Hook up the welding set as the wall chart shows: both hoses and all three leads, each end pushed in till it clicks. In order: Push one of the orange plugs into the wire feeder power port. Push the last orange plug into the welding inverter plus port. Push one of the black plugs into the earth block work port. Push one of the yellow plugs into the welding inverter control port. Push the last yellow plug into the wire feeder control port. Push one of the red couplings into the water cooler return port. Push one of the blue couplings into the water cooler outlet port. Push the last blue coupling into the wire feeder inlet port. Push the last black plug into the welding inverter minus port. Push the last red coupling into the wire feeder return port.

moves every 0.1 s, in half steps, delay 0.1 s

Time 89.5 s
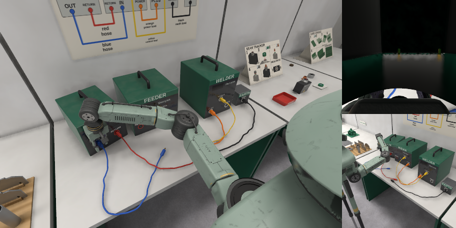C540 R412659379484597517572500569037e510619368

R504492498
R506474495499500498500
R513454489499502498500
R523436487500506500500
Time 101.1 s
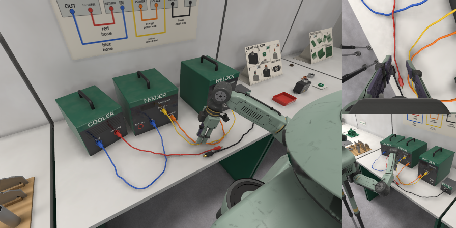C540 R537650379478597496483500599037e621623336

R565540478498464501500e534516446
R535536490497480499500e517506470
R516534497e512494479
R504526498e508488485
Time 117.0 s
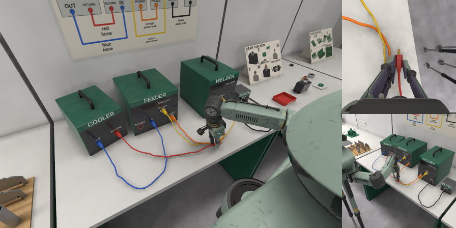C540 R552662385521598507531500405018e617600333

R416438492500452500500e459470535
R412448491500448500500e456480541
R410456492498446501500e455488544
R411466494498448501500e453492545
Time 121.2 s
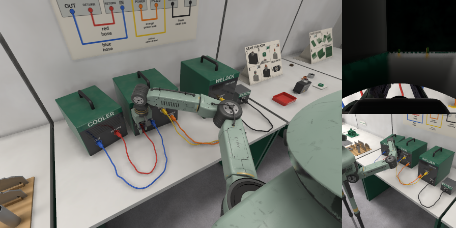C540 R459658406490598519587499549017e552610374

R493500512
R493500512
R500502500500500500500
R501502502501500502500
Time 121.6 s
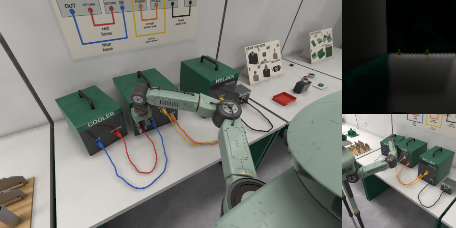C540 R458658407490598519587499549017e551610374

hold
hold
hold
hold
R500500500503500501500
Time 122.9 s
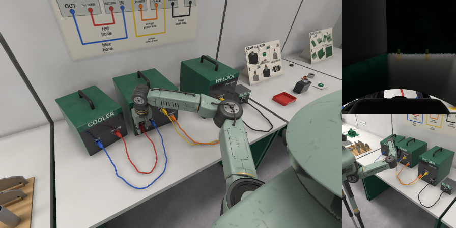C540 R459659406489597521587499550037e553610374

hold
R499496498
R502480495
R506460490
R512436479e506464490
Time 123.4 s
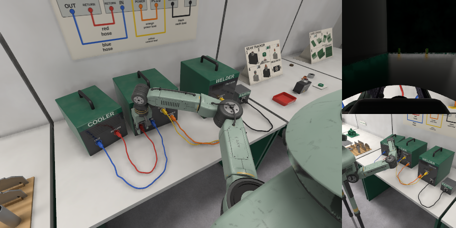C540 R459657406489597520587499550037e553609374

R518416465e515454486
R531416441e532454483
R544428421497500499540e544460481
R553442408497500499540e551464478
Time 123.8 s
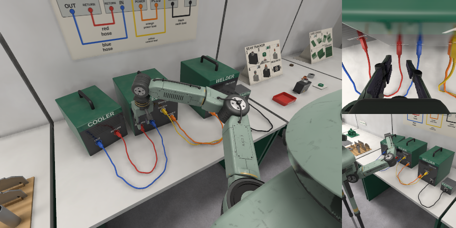C540 R463642398489597521587500550037e557601371

R556448400497500499540e555468476
R557456397497500499536e552472475
R557458397e550474474
R558462399e546478476
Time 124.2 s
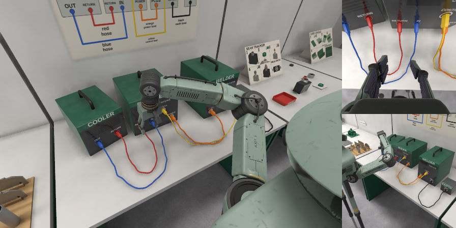C540 R474630378488597520587500550060e569594366

R556462400e542478476
R550468414e533480477
R541474429
R526480452
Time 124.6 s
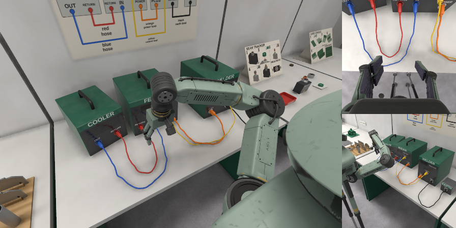C540 R485622358488597520587500550080e578589360

R515486471
hold
R501498497
R500500500
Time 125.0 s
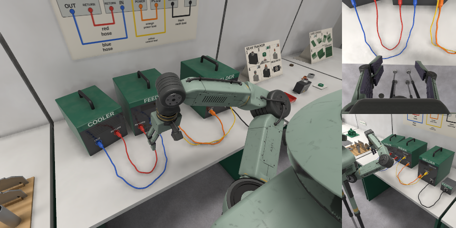C540 R489619350489597520587500550080e580588358

hold
hold
hold
hold
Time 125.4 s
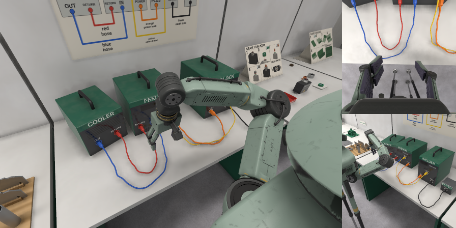C540 R489619350489597519587500550080e580588358

hold
hold
hold
hold
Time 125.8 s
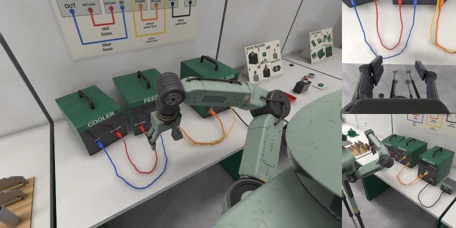C540 R489619350489598519587500550080e580588359

done
